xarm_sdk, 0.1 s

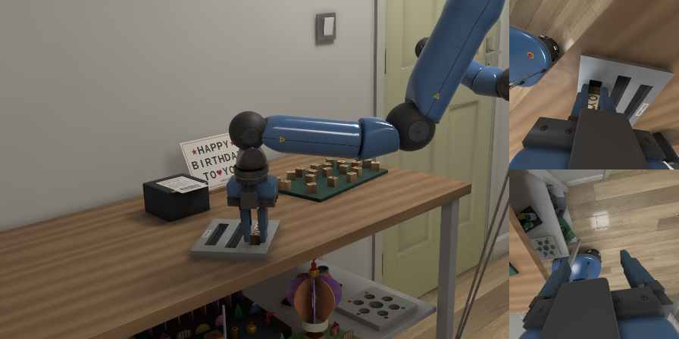R 549 -291 98, 0 0 -100, 0 -100 0, 94. L 367 585 31, 6 -8 -99, 79 61 0, 22. Base. Camera -536 1363 505, 73 -63 -27, -66 -75 -4
right.set_servo_cartesian([549.2, -290.9, 97.8, 180.0, 0.0, 0.0])
right.set_gripper_position(850)
left.set_servo_cartesian([366.8, 585.1, 31.4, 180.0, 5.9, 127.4])
left.set_gripper_position(200)
base.move(0.0, 0.0, 0.0)

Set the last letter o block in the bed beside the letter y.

right.set_servo_cartesian([549.5, -291.2, 97.6, 180.0, 0.0, 0.0])
left.set_servo_cartesian([367.4, 584.4, 31.1, 180.1, 5.9, 127.3])
left.set_gripper_position(330)
base.move(0.2, -0.2, 0.0)
